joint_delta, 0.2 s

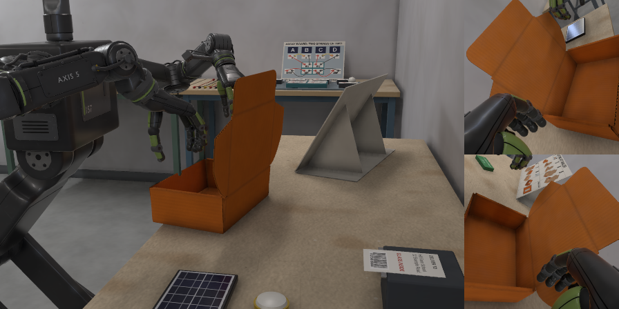R joints 74 81 -61 138 89 -59 12, 356 -199 193, 9 6 -99, 67 73 10, 57, tips 15 10 124, 21 81 125, 4 83 125, -12 83 122, -28 86 109. L joints 53 68 -36 123 97 -71 -13, 399 203 198, 8 -8 -99, -47 87 -11, 58, tips 15 -10 124, 21 -82 126, 4 -84 126, -12 -85 122, -27 -83 109. Torso joints 371. Base. Camera 629 -1134 434, -16 95 -25, 99 16 -2

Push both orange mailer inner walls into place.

R489494497499539500429494t500503500i500498500m500496500r500496500l500496500 L511462487466533456410498t499500500i500500499m500500499r500505500l500501500 B500500500
